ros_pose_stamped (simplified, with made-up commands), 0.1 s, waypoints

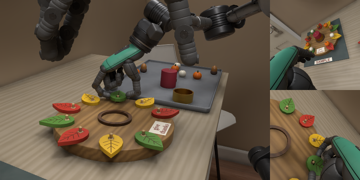R 487 -129 30, -8 3 -100, 100 5 -8, 23, tips 17 21 107, 17 71 108, 6 45 62, -10 43 56, -22 42 51. L 440 269 232, 0 0 -100, -100 0 0, 96, tips 15 12 123, 21 -106 124, 4 -106 125, -13 -107 122, -28 -104 102. Base. Camera 416 530 282, 4 -95 -32, -100 -7 6
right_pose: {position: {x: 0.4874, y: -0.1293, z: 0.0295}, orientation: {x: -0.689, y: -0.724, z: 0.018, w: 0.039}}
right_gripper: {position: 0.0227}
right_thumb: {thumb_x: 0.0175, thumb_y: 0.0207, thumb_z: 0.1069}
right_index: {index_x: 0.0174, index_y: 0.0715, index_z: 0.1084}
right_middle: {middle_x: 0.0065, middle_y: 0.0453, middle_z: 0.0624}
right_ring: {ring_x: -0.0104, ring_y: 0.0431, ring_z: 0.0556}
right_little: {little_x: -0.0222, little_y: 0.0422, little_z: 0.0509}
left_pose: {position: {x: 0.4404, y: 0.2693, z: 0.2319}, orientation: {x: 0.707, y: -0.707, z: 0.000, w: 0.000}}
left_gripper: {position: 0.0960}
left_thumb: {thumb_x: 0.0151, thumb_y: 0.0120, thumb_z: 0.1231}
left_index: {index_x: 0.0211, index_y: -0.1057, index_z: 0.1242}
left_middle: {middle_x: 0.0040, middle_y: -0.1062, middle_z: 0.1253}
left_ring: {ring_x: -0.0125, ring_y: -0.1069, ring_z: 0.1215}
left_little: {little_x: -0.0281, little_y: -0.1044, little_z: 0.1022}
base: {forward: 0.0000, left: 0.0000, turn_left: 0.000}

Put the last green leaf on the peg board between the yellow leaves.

right_pose: {position: {x: 0.4871, y: -0.1291, z: 0.0247}, orientation: {x: -0.688, y: -0.725, z: 0.019, w: 0.033}}
right_gripper: {position: 0.0074}
right_thumb: {thumb_x: 0.0180, thumb_y: 0.0267, thumb_z: 0.1049}
right_index: {index_x: 0.0179, index_y: 0.0650, index_z: 0.1064}
right_middle: {middle_x: 0.0065, middle_y: 0.0445, middle_z: 0.0632}
right_ring: {ring_x: -0.0106, ring_y: 0.0434, ring_z: 0.0553}
right_little: {little_x: -0.0218, little_y: 0.0422, little_z: 0.0510}
left_pose: {position: {x: 0.4405, y: 0.2685, z: 0.2326}, orientation: {x: 0.707, y: -0.707, z: 0.000, w: 0.000}}
base: {forward: 0.0004, left: 0.0005, turn_left: 0.000}
